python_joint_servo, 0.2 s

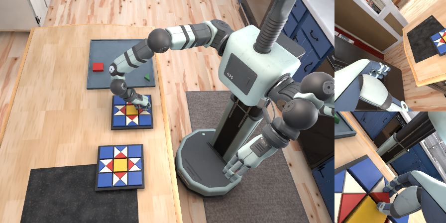R joints 107 4 -21 67 -68 -62 -111, 467 -241 39, 1 1 -100, -88 47 -1, 20, tips 12 21 105, 20 53 105, 5 54 105, -9 36 47. L joints 171 45 45 103 72 -25 -40, 472 278 415, 0 0 -100, -100 0 0, 81, tips 13 10 103, 18 -89 104, 3 -89 105, -11 -90 102. Torso joints 829. Base. Camera 820 349 1021, -38 -42 -82, -82 57 8
right.servo_j([1.870, 0.071, -0.361, 1.168, -1.193, -1.085, -1.940])
right.gripper.move(0.020)
right.move_thumb(0.012, 0.021, 0.105)
right.move_index(0.020, 0.053, 0.105)
right.move_middle(0.005, 0.054, 0.105)
right.move_ring(-0.009, 0.036, 0.047)
left.servo_j([2.977, 0.793, 0.783, 1.795, 1.251, -0.441, -0.700])
left.gripper.move(0.081)
left.move_thumb(0.013, 0.010, 0.103)
left.move_index(0.018, -0.089, 0.104)
left.move_middle(0.003, -0.089, 0.105)
left.move_ring(-0.011, -0.090, 0.102)
torso.move(0.829)
base.move(0.000, 0.000, 0.000)

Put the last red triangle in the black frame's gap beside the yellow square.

right.servo_j([1.867, 0.070, -0.362, 1.166, -1.192, -1.083, -1.942])
right.gripper.move(0.022)
right.move_index(0.020, 0.055, 0.105)
right.move_middle(0.005, 0.056, 0.105)
left.servo_j([2.976, 0.792, 0.784, 1.795, 1.251, -0.441, -0.700])
